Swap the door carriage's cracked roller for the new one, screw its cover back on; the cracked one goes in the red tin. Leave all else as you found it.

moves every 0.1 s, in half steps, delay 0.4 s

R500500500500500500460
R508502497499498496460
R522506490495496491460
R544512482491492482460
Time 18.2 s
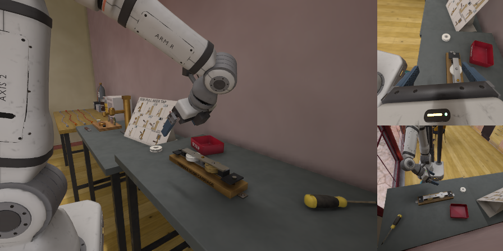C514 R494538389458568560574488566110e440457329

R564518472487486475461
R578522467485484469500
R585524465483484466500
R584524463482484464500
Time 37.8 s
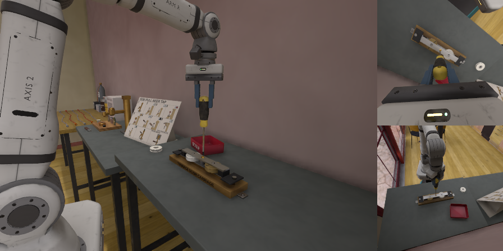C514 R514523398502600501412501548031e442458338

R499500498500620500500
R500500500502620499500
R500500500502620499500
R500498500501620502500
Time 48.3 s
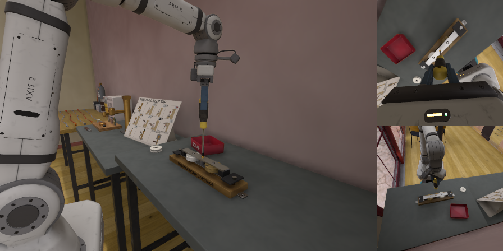C514 R513524398498600500512501401031e443459339

hold
hold
R500496500
R500488500500506500500
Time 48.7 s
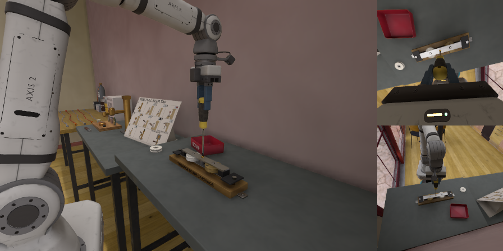C514 R513524398498600500544501410031e443459339

R500486500500546500500
R500492500500590500500
R501498502500614500500
R501500502500618500500
R500500500500618500500
R500500500501620502500
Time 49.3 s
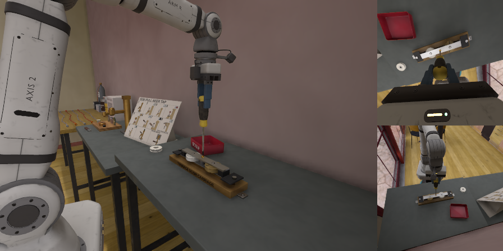C514 R513522398498600500524501403031e443458339

R500500500501620502500
R500500500500620500500
R500500500500618500500
R500498500500618500500
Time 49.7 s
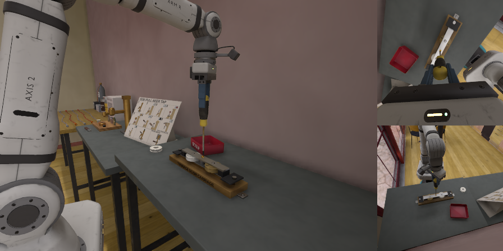C514 R514522398499600501454501411031e443458339

R502498499501620502500
R500498500501620502500
R500500500500620500500
R500500500500620500500
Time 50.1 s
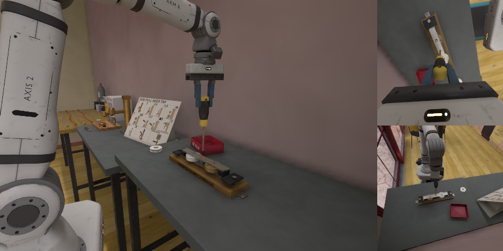C514 R514522398500600502403501474031e442458338

R500500500500620500500
R499500498501620502500
R499500498501620502500
R500498500500620500500
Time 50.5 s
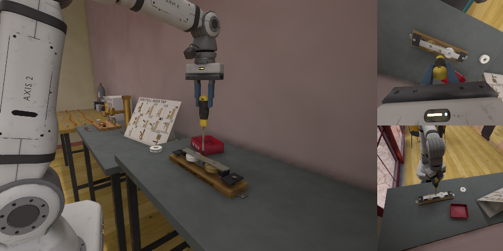C514 R514522398502600501422501563031e442458338

R500498500500618500500
R500500500500618500500
R499500498500620500500
R499500498500618500500
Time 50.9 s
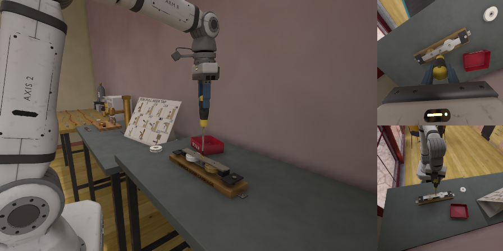C514 R514522398502600500485500599031e442458338

R500500500500606500500
R500500500500588500500
R500500500500554500500
R500500500500522500500
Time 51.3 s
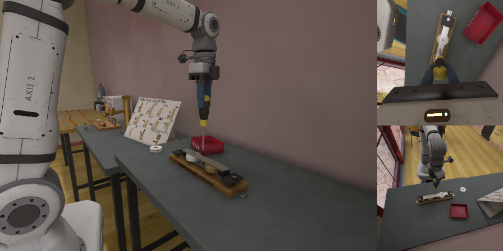C514 R514522398501600498563500578031e442458339

hold
R500500500
hold
R499504498
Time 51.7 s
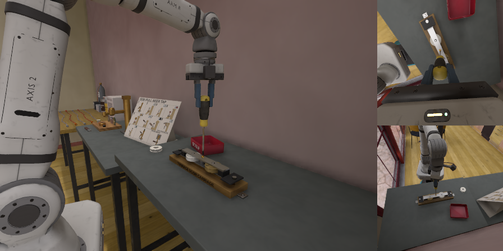C514 R514522398500600498596500528031e443458339

R499512498
R500514500502482499500
R500508500502450499500
R500504500500418500500
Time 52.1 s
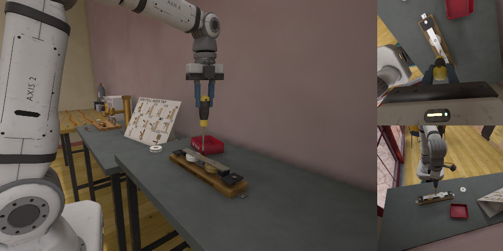C514 R514523398500600498596500526031e443459339

R501504502500396500500
R501504502500384500500
R501504502500380500500
R500504500500380500500
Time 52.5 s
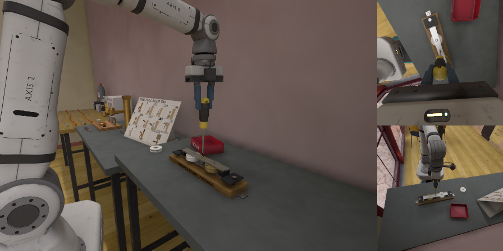C514 R514524397501600499584500554031e442458339

R500504500500380500500
R500504500500378500500
R500504500498378501500
R498504501498378501500
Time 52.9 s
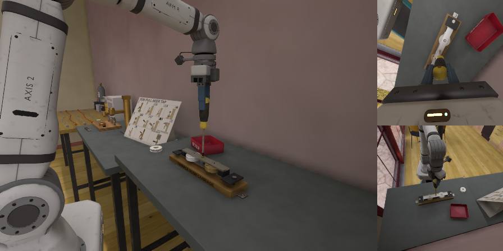C514 R514524398502600500519500598030e442458338

R498504501497380499500
R498504501497380499500
R500504500498378501500
R500504500498378501500
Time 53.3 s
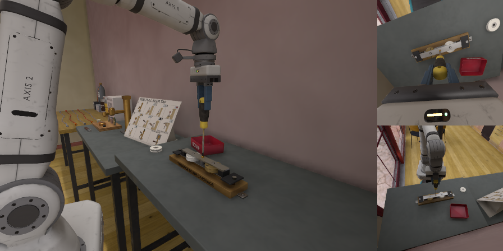C514 R514524398501600501439500579030e442458338

R499504498498380501500
R499502498499380498500
R499502498497378499500
R500502500497378499500
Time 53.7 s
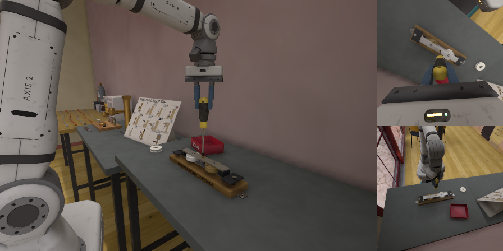C514 R514524398500600502400500508030e442458338

R500502500497380499500
R501502497499380498500
R501502497499378498500
R502502499499378498500
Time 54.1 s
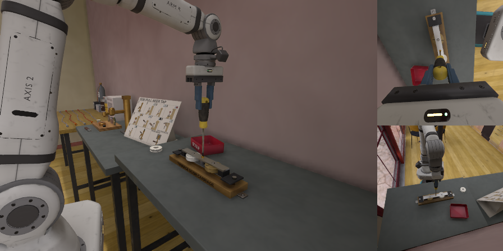C514 R513524398499600502427500431030e443458338

R500502500499380498500
R500502500499404498500
R500502500499448498500
hold
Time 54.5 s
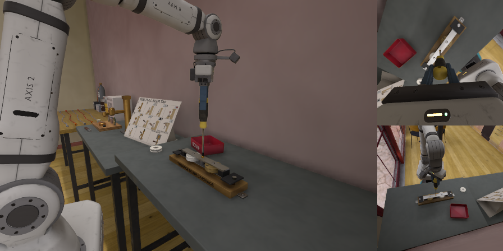C514 R513524398498600501502501400030e443458339

hold
hold
R502494499
R502488499500508500500
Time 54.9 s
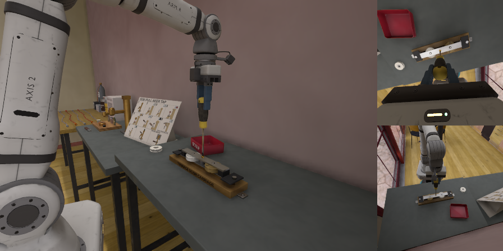C514 R513524398498600500544500410030e443459339

R502488499500546500500
R498494501500588500500
R498498501500614500500
R500498500500618500500
R500498500500620500500
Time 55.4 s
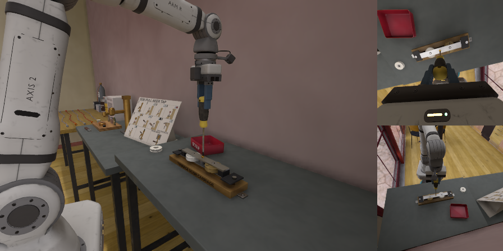C514 R514523397498600500543500410031e443459339

R500500500500620500500
R500500500500620500500
R500500500501618502500
R501498502501618502500
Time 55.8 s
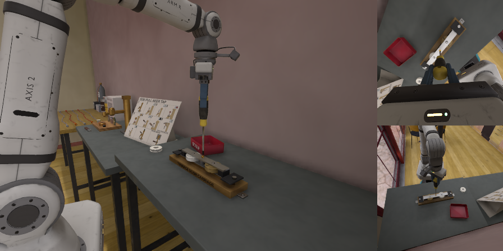C514 R513522398499600501474500403031e443458339

R501500502500620500500
R500500500500620500500
R499500498500620500500
R502498499501620502500
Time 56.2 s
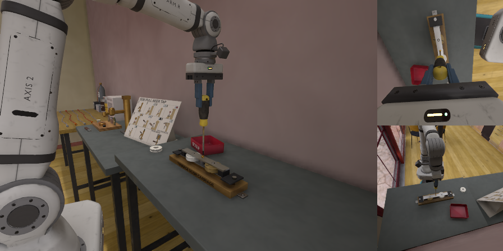C514 R513522398499600502407500464031e442458338

R500498500501620502500
R500500500500620500500
R499500498500620500500
R500500500500620500500
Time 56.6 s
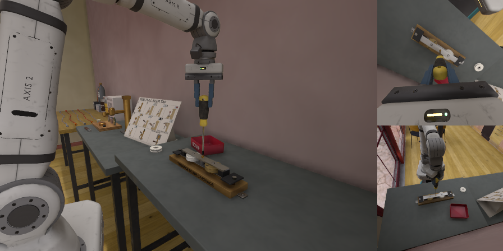C514 R514522398501600501411500545031e442458338

R500500500501620502500
R500498500500618500500
R499498498500618500500
R499500498500620500500
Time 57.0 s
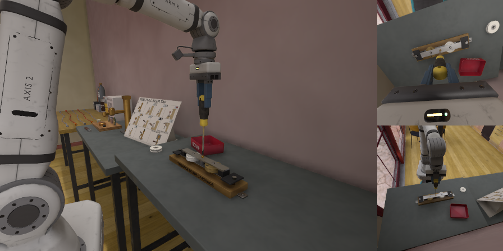C514 R514522398502600500474500597031e442458338

R500500500500618500500
R500500500500606500500
R500500500500588500500
R499500498500554500500
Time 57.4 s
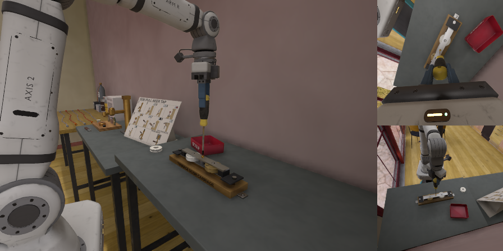C514 R514522397501600499554500584031e442458339

R500500500500522500500
hold
hold
hold
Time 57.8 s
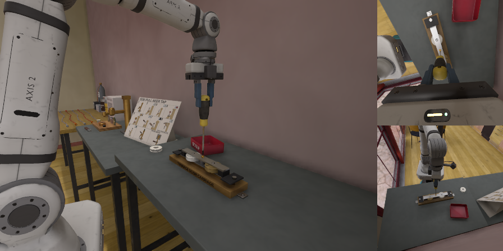C514 R514522397500600498595500531030e443458339

R500508500
R500514500500496500500
R500512500500468500500
R500504500502434499500
R500504500502404499500
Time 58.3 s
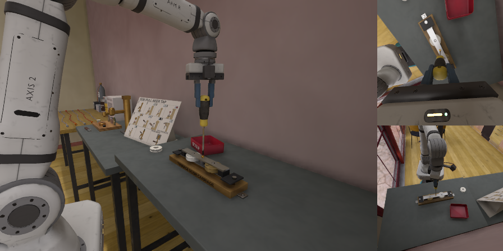C514 R514522398500600498596500527030e443458339

R500504500500388500500
R501504502500382500500
R501502502500380500500
R500502500500380500500
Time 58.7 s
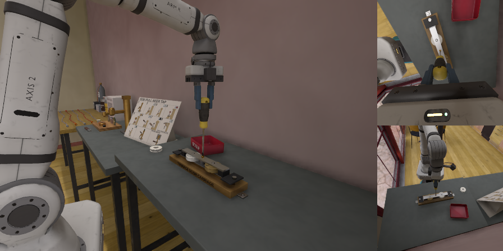C514 R514524397501600499584500554030e442458339

R500502500500378500500
R500502500500378500500
R500502500498378501500
R498502501498380501500
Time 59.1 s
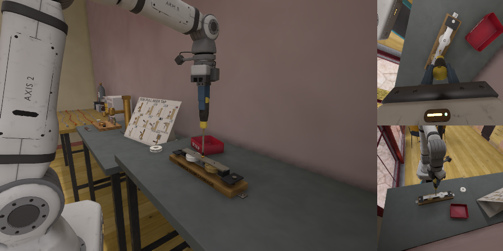C514 R514524398502600499529500596030e442458338

R498502501499380498500
R498502501499380498500
R500502500498378501500
R500502500498378501500
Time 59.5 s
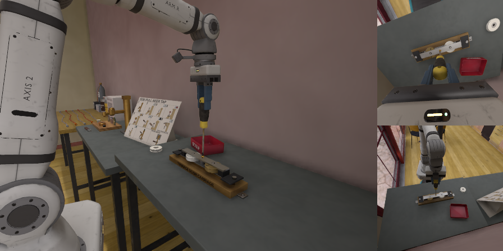C514 R514524398501600501439500580030e442458338

R499502498497380499500
R499502498499380498500
R499502498497380499500
R501502497497380499500
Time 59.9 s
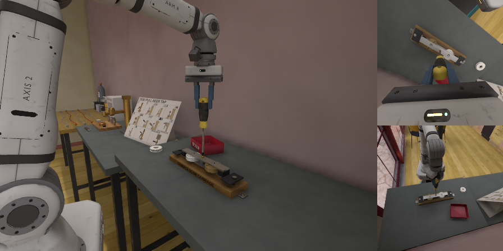C514 R514524398500600502400500508030e442458338

R499502498499380498500
R501502497499378498500
R502502499499378498500
R502502499497380499500
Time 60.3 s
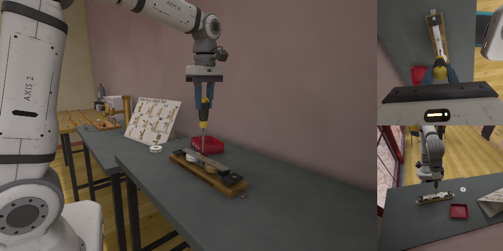C514 R513524398499600502427500432030e443458338

R502502499499388498500
R500502500499426498500
R500502500499468498500
hold
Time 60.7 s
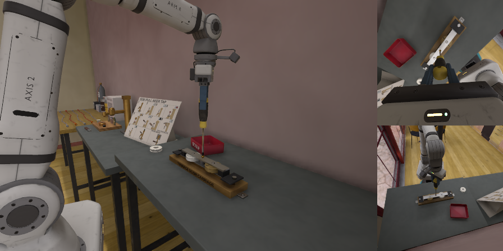C514 R513524398498600501502501400030e443459339

hold
R502494499
R502486499499508498500
R502486499499546498500
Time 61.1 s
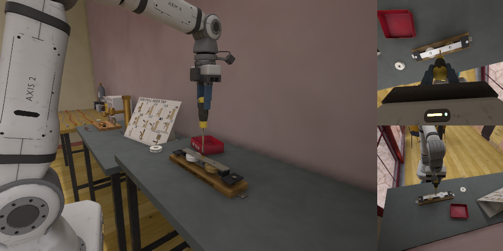C514 R513524398498600500544500410030e443459339

R498494501500590500500
R498500501501614502500
R500500500500618500500
R500498500500618500500
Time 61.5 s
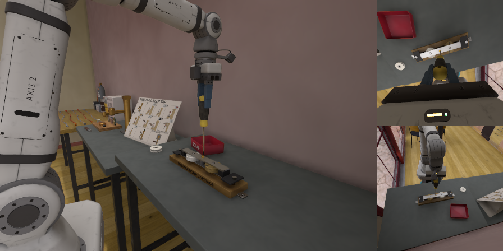C514 R514522397499600499540500408030e443459339

R500498500500620500500
R500500500500620500500
R500500500500620500500
R500500500500620500500
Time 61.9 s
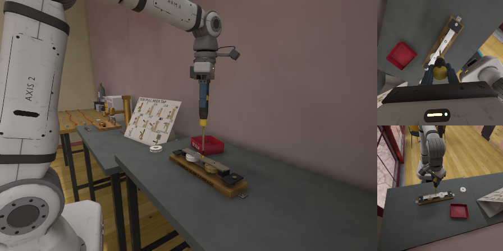C514 R514522398499600500464500407030e443458339

R500498500500620500500
R500498500501618502500
R500500500501618502500
R502500499500620500500
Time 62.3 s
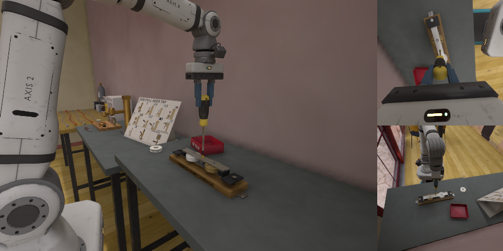C514 R514522398500600501407500464030e442458338

R500500500500620500500
R500498500500620500500
R500500500500620500500
R500500500500620500500
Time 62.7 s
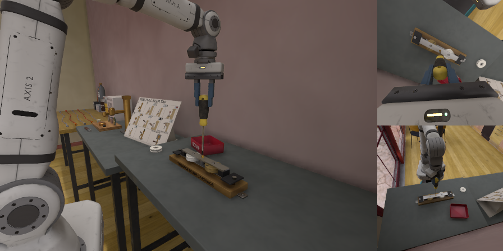C514 R514522398501600501416500554030e442458338

R500500500500620500500
R499498498500620500500
R500500500500620500500
R500500500500618500500
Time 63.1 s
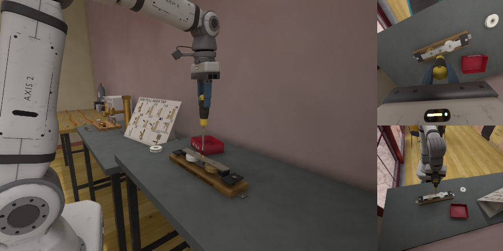C514 R514522398501600500474500597030e442458338

R500500500502616499500
R499500498502606499500
R499498498500590500500
R500498500500554500500
